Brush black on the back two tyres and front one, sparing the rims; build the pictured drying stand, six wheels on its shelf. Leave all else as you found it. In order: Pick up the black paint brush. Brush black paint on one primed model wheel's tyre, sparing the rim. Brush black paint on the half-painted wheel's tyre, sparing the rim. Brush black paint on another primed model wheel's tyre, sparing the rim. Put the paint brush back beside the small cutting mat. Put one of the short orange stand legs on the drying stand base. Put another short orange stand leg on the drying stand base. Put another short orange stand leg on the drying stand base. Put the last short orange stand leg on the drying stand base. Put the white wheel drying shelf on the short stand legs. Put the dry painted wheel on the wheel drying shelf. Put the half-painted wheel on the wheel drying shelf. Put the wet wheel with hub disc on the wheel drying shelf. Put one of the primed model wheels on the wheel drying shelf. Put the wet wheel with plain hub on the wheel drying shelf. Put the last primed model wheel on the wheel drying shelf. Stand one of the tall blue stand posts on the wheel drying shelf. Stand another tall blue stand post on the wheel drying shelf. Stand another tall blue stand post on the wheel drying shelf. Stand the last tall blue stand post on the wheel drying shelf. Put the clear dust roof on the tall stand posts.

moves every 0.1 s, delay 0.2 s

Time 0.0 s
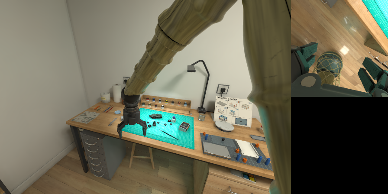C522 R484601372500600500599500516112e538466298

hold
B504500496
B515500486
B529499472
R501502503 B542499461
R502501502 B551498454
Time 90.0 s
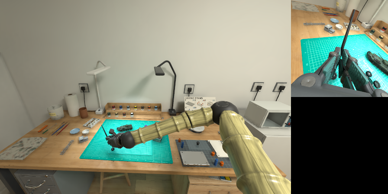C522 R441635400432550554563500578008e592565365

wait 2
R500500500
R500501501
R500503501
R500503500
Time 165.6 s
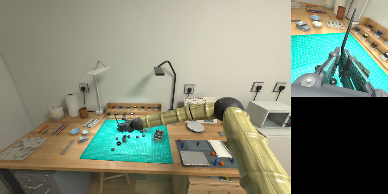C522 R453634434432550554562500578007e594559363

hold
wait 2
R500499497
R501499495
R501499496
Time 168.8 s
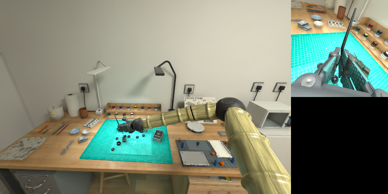C522 R454634432432550554562500578007e596559362

R500499499
R501499498
R501501499
R500503500
R499501500
R499497499
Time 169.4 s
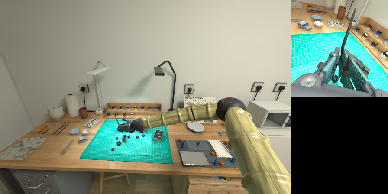C522 R454634432432550554563500578007e596559362

R500497499
hold
hold
hold
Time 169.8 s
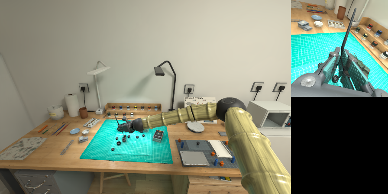C522 R454634432432550554562500578007e596559362

hold
R500500500
R500502500
R500503500
R500501500
R500497499
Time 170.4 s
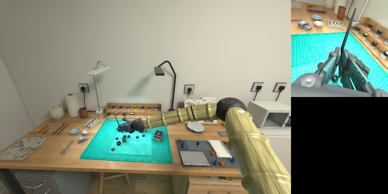C522 R454634432432550554562500578007e596559362

R500497499
hold
hold
hold
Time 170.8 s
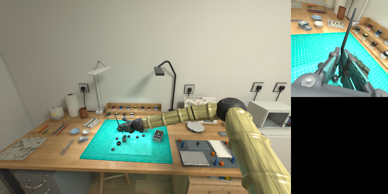C522 R454634432432550554562500578007e597559362

R500500500
R500502501
R500504500
R500501500
R500497500
hold
